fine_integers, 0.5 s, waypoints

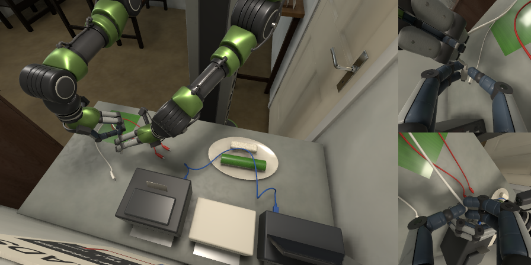R 489 -105 133, -41 41 -82, -59 57 58, 0, tips 0 -7 129, 12 6 130, -12 7 130. L 519 -87 107, 47 -78 -42, -59 7 -80, 7, tips 0 13 145, 12 -8 147, -12 -13 146. Base. Camera 701 259 635, -51 -21 -83, -39 92 0
48889,-10539,13331,10886,-25775,-8270,0,0,-743,12904,1152,608,13047,-1152,668,13010,51912,-8728,10652,-12949,22761,-16788,690,0,1348,14519,1152,-826,14693,-1152,-1277,14644,0,0,0

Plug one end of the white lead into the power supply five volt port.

48880,-10547,13347,10888,-25778,-8268,1861,0,-1890,12963,1152,1803,13058,-1152,1717,13084,51909,-8729,10656,-12942,22761,-16787,0,0,511,14193,1151,-74,14360,-1152,-699,14453,0,2,-3
